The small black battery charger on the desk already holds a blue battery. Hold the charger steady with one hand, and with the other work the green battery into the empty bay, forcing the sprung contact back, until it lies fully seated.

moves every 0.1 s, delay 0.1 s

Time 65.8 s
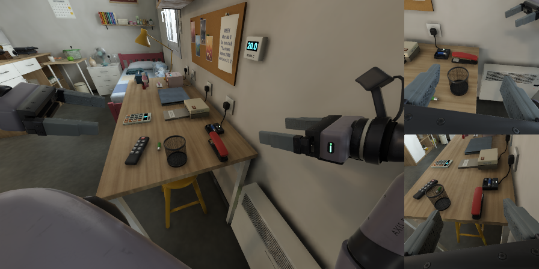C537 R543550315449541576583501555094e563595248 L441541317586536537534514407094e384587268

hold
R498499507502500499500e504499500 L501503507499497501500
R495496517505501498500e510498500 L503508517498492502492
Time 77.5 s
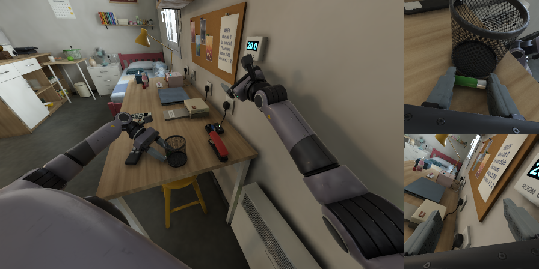C537 R531537386475500597576438519094e562562267 L463607347577559473467500405049e396581294

L492479531500491500500
L493483541500486501500
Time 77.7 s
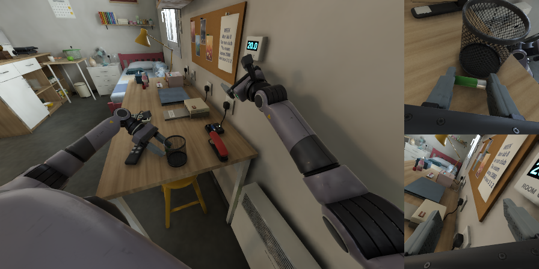C537 R531537386475500597576438519094e562562267 L461602351577559476470500404049e396580296

L494489548500484501500
L495495550500483500500
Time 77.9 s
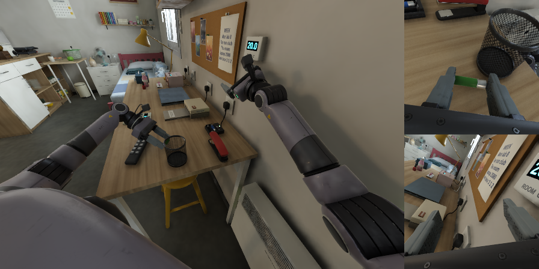C537 R531537386475500597576438519094e562562267 L460599361579559485481500402049e398578299

L496502549500483500500
L496508548501484501500
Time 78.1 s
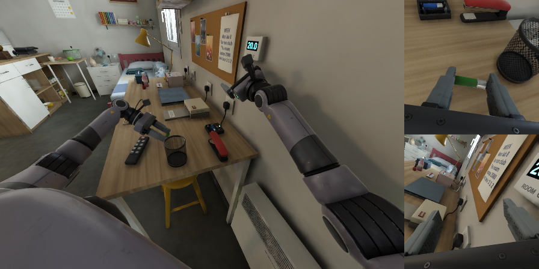C537 R531537386475500597576438519094e562562267 L458599374580559497496499400049e404575305

L498513540501488501500
L499516531501493500500
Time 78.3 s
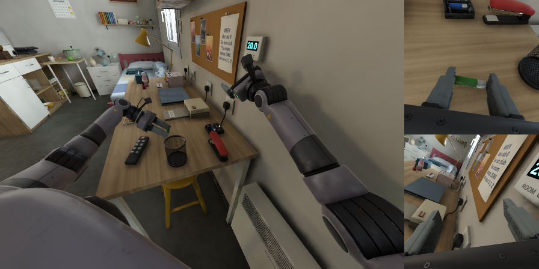C537 R531537386475500597576438519094e562562267 L458601383580560504506500400049e408574309

L500516520500497500500
L500513511
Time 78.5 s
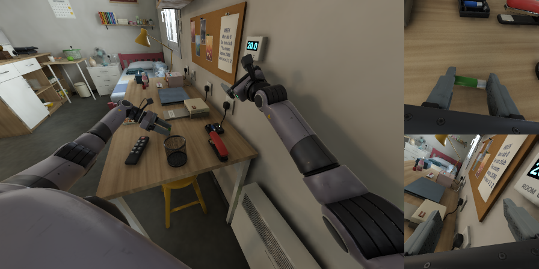C537 R531537386475500597576438519094e562562267 L457604386580560506508500400049e410573310

L500507504
L500502501501500500515
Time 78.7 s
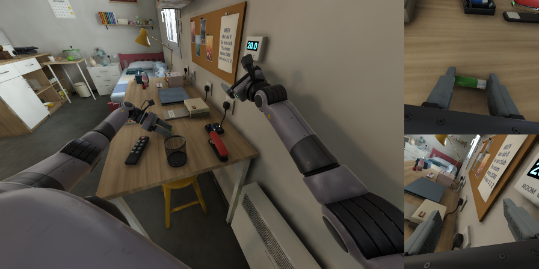C537 R531537386475500597576438519094e562562267 L457606388580560506508500400049e414572313

hold
hold
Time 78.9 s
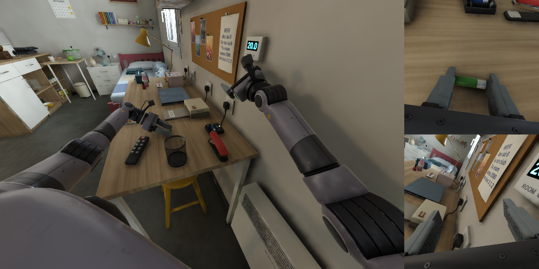C537 R531537386475500597576438519094e562562267 L458607388580560507508500400049e414572313

hold
L500499500
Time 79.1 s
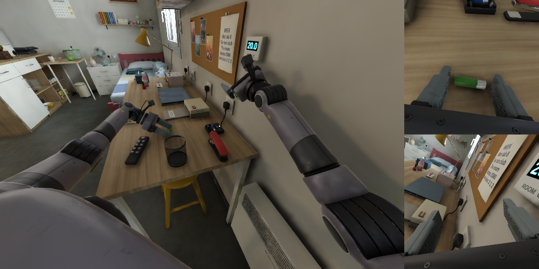C537 R531537386475500597576438519094e562562267 L457607388580560507508501400064e414572313

L500490499499497501500
L501481497499494501500
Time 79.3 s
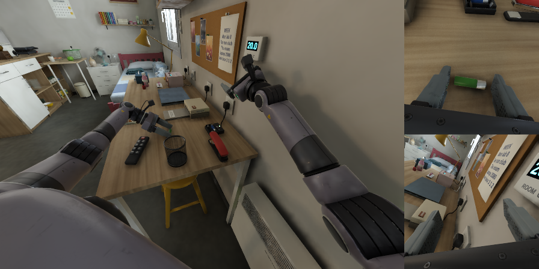C537 R531537386475500597576438520094e562562267 L458605388579560508509500400064e413572312

L501483498500489501500
L501492500499484501500
